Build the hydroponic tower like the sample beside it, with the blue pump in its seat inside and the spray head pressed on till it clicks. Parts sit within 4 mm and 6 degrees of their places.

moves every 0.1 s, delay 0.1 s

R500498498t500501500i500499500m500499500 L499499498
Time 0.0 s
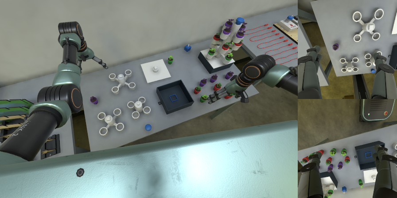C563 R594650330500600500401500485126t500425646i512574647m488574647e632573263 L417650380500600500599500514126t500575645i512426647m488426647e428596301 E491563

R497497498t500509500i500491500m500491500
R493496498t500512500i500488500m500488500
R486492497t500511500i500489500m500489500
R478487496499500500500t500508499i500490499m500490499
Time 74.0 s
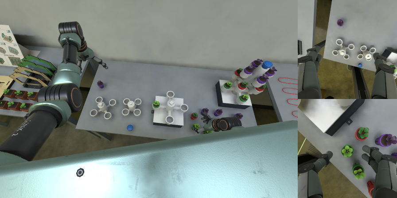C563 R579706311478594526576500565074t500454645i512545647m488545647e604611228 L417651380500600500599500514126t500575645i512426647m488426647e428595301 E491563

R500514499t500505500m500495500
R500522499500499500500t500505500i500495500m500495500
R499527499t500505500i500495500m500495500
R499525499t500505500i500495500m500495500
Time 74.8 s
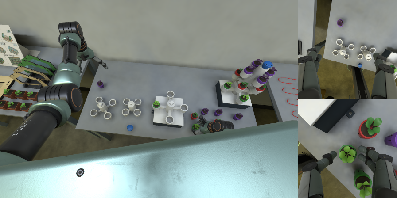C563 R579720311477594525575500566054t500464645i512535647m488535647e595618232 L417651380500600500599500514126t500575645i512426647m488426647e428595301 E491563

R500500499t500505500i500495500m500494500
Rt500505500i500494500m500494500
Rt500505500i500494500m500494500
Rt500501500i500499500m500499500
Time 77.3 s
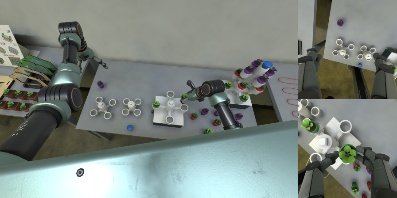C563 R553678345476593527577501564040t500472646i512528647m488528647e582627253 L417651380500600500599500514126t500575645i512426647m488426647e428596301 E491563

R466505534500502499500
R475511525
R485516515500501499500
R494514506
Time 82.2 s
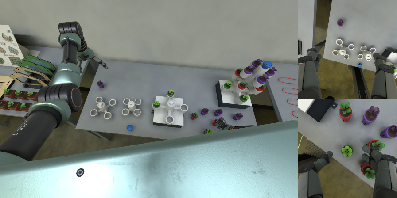C563 R599706302481594528583500556074t500454646i512545647m488545646e618596228 L417651380500600500599500514126t500575645i512426647m488426647e428595301 E491563

hold
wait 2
R499506499t500504500i500496500m500496500
R499514499t500505500m500495500
R499522499i500495500m500495500
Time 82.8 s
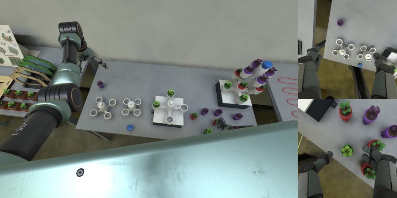C563 R599707302481594528583500556073t500455646i512544647m488544646e617597228 L417651380500600500599500514126t500575645i512426647m488426647e428595301 E491563

R499526499t500505500i500495500m500495500
R498525499t500505500i500495500m500495500
R498521499t500505500i500495500m500495500
R499512499500500500500t500505500i500495500m500495500
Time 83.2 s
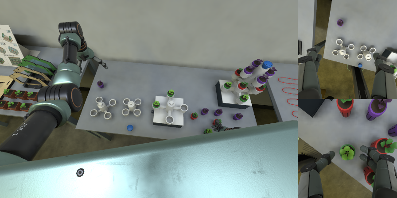C563 R598717302481594528583500555061t500461646i512539647m488538646e608607228 L417651380500600500599500514126t500575645i512426647m488426647e428595301 E491563

R500506499t500505500i500495500m500495500
Rt500505500i500495500m500495500
Rt500505500i500495500m500495500
Rt500505500i500494500m500495500
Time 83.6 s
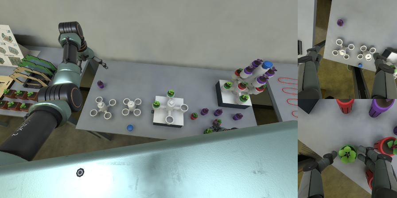C563 R598721302481594528583500556050t500466646i512533647m488533646e605610229 L417651380500600500599500514126t500575645i512426647m488426647e428595301 E491563

Rt500506500i500494500m500495500
Rt500506500i500494500m500495500
Rt500501499i500499499m500499500
Rt500504499i500496499m500498500
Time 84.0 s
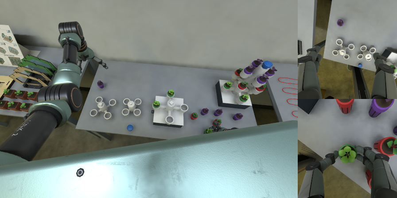C563 R598721302481594528583500555041t500471646i512529647m488529647e605610229 L417651380500600500599500514126t500575645i512426647m488426647e428595301 E491563

Rt500508498i500494498m500495499
R499498500t500511497i500492498m500493498
R498493500
R495486501500499500500i500492498m500493498
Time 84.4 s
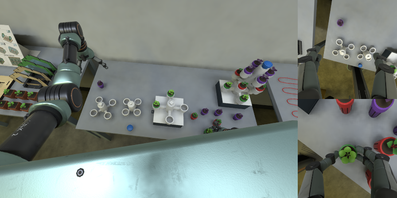C563 R598721302481594528583500555040t500472646i512528647m488528647e605610229 L417651380500600500599500514126t500575645i512426647m488426647e428595301 E491563

R486479502500497501500
R477474504499496501500
R467469506499494501500
R461467508499493500500
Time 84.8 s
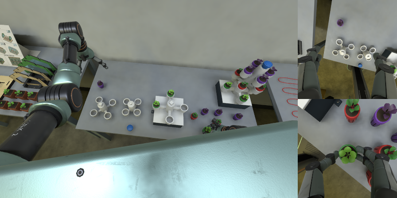C563 R592712304479594526581501559039t500472645i512528647m488528646e609606228 L417651380500600500599500514126t500575645i512426647m488426647e428595301 E491563

R457467508499492500500
R455468508499492500500
R455469508500493501500
R454470508500493501500
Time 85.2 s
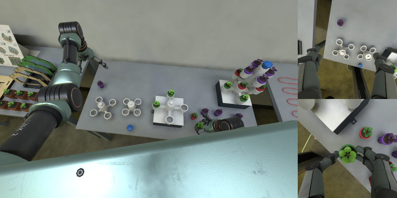C563 R574699308477595523574502567039t500472645i512528647m488528646e608606226 L417651380500600500599500514126t500575645i512426647m488426647e428595301 E491563

R455472508500493500500
R454473509501493500500
R453475509501494500500
R451478509501494500500
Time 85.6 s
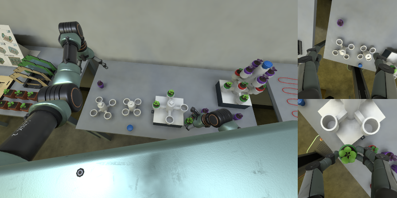C563 R556688311475594521567501574039t500472645i512528647m488528646e596615225 L417651380500600500599500514126t500575645i512426647m488426647e428595301 E491563

R452483510501495500500
R454488510501495501500
R464496508501496501500
R473503506501497500500
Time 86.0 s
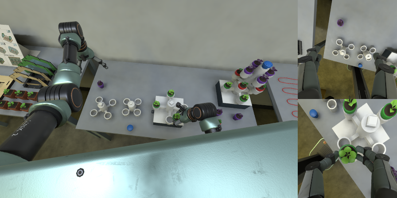C563 R537682316473594521562501579039t500472645i512528647m488528646e571625225 L417651380500600500599500514126t500575645i512426647m488426647e429595301 E491563

R486506503
R495506501
hold
hold
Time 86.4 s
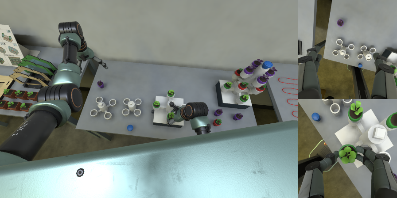C563 R531684317473594521560500580039t500472645i512528647m488528646e559627226 L417651380500600500599500514126t500575645i512426647m488426647e429596301 E491563

hold
hold
R500504498
R500510497
R500516497
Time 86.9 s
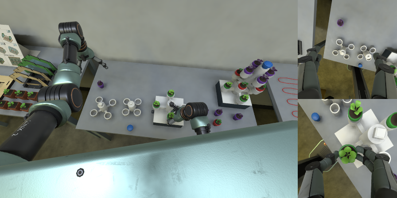C563 R531685317473594521560500580039t500472645i512528647m488528646e558627226 L417651380500600500599500514126t500575645i512426647m488426647e429596301 E491563

R500517498
R500516499
R500513499
R500508499
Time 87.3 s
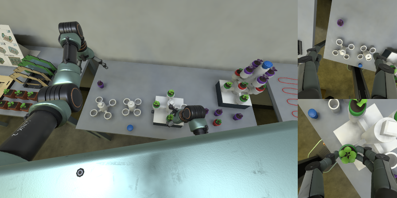C563 R531692317473594521560500580039t500472645i512528647m488528646e558627226 L417651380500600500599500514126t500575645i512426647m488426647e429596301 E491563

R500503500500500500500
hold
R500500499
hold
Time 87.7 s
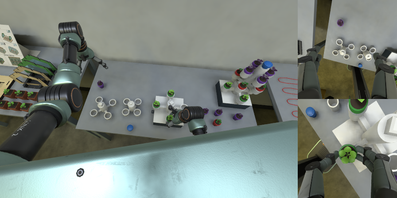C563 R531694317473594521560500580039t500472645i512528647m488528646e558627227 L417651380500600500599500514126t500575645i512426647m488426647e429596301 E491563

hold
E501498
E505485
E511466
E515453
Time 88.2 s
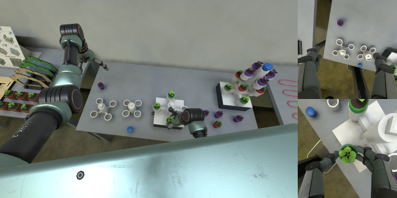C562 R531694317473594521561500580039t500472645i512528647m488528646e558628226 L418651380500600500599500514126t500575645i512426647m488426647e429596301 E492562

E513458
hold
hold
hold
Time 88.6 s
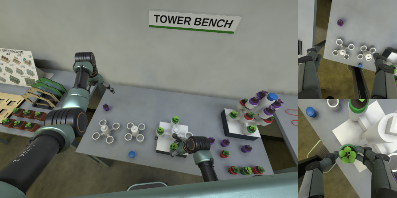C552 R536697312474594522565500576039t500472645i512528647m488528646e557630221 L425653382500600500600500509126t500575645i512426647m488426647e432598302 E495552

hold
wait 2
R501498499t500508498
R501497499t500504499i500497499m500497499
R500492499t500499500i500501500m500501500
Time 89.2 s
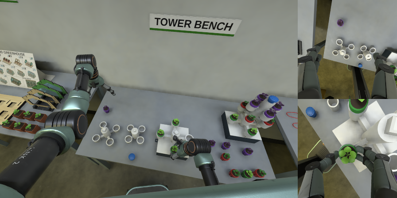C552 R536697312474594522565500576039t500472645i512528647m488528646e557630220 L426653382500600500600500508126t500575645i512426647m488426647e432598302 E495552

R500486499t500498500i500502500m500502500
R502476498500499500500t500497500i500503500m500503500
R508470495499498500500t500496500i500504500m500504500
R521471488498496499500t500491500i500509500m500509500
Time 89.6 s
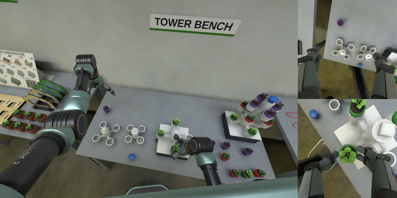C552 R537689312474594522564500577045t500469645i512531647m488530646e558629220 L426653382500600500600500508126t500575645i512426647m488426647e433598302 E495552

R535480481497495499500t500485500i500514500m500514500
R545493478497493499500
R550503478496493499500t500492500
R551510480496493499500
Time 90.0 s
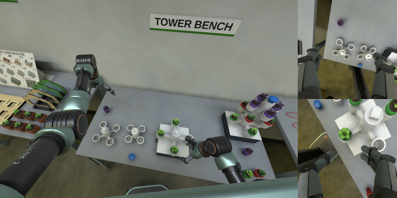C552 R551683305474595516558502581071t500456646i512543647m488543646e580625218 L426653382500600500600500508126t500575645i512426647m488426647e432598303 E495552

R550512481497494499500
R550514482497495499500
R550514483497495498500
R551513485498496498500
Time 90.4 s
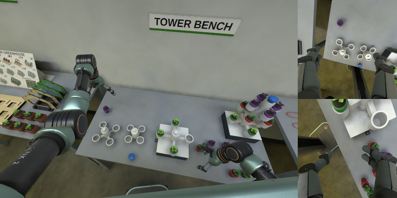C552 R572689297474596509551506586074t500454646i512545647m488545646e609608220 L426653382500600500600500508126t500575645i512426647m488426647e432598303 E495552

R551513486498496498500
R553512487499497498500
R552511488499497498500
R553511489499498497500
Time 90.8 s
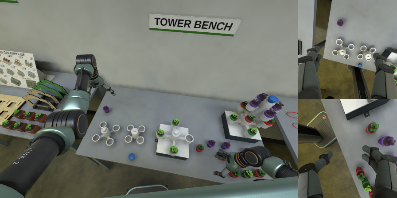C552 R593694291476597505547507588074t500454646i512545647m488545646e624592226 L426653382500600500600500508126t500575645i512426647m488426647e432598303 E495552

R553510490499498497500
R552509491500498497500
R553509492501498496500
R552509492501499496500
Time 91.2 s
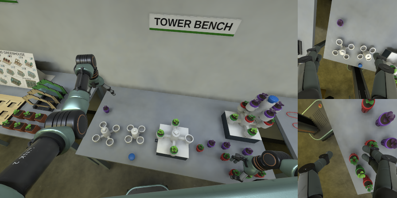C552 R615699288479598504545506589074t500454646i512545647m488545646e629583231 L426653382500600500600500508126t500575645i512426647m488426647e432598303 E495552

R552508493501499496500
R550508494501499496500
R547510495501499496500
R537512495501499497500
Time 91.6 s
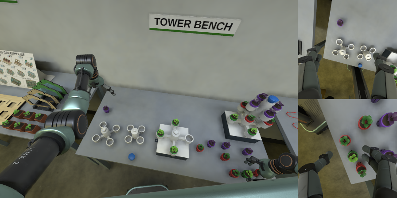C552 R637703285484599505544503590074t500454646i512545647m488545646e629585232 L425653382500600500600500508126t500575645i512426647m488426647e432598303 E495552

R526512496501499497500
R513510497
R505506498
R500502499
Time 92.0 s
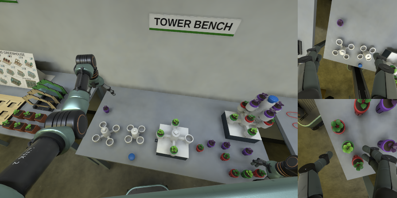C552 R646708284487599505543501590074t500454646i512545647m488545646e625593233 L425653382500600500600500508126t500575645i512426647m488426647e432598303 E495552

hold
hold
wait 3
R499498499
hold
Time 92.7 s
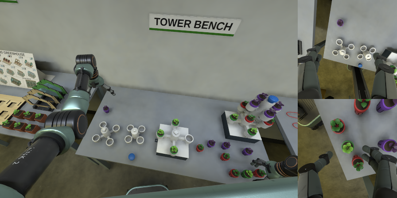C552 R647708284487599505543500590074t500454646i512545647m488545646e624594233 L425653382500600500600500508126t500575645i512426647m488426647e432598303 E495552

hold
hold
R499506499t500505500i500495500m500495500
R499514499
R498523500501500500500t500505500i500495500m500495500
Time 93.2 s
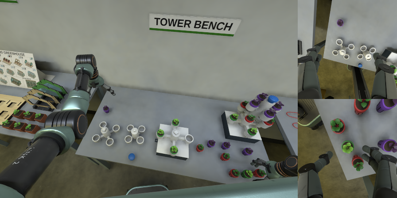C552 R647709284488599505543501590073t500455646i512544647m488544646e624595233 L425653382500600500600500508126t500575645i512426647m488426647e432598303 E495552

R498527500t500505500i500495500m500495500
R497526500t500505500i500495500m500495500
R498520499t500505500i500495500m500495500
R499511499t500505500i500495500m500495500
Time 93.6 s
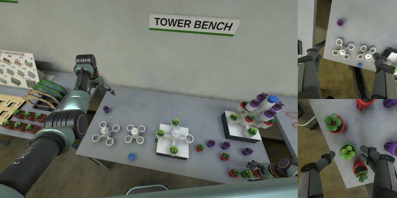C552 R646720285487599506543500590060t500461646i512538647m488538646e616606238 L425653382500600500600500508126t500575645i512426647m488426647e432598303 E495552

R499505499t500505500i500495500m500495500
Rt500505500i500495500m500495500
Rt500505500i500495500m500495500
Rt500505500i500495500m500495500
